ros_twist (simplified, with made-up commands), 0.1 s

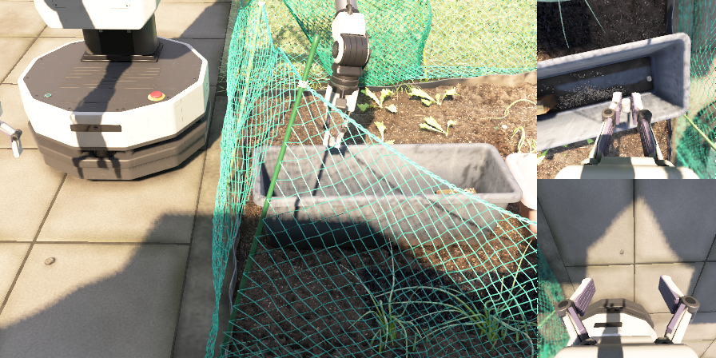R 641 -105 367, 0 0 -100, 0 -100 0, 96. L 455 625 297, 15 -13 -98, -19 -98 10, 15. Camera 1712 480 1081, -81 -1 -58, -1 100 1

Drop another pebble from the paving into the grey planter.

right_twist: {linear: {x: 0.000, y: 0.000, z: 0.000}, angular: {x: 0.00, y: 0.00, z: 0.00}}
right_gripper: {position: 0.096}
left_twist: {linear: {x: -0.043, y: 0.010, z: -0.096}, angular: {x: 0.07, y: 0.00, z: -0.01}}
left_gripper: {position: 0.000}
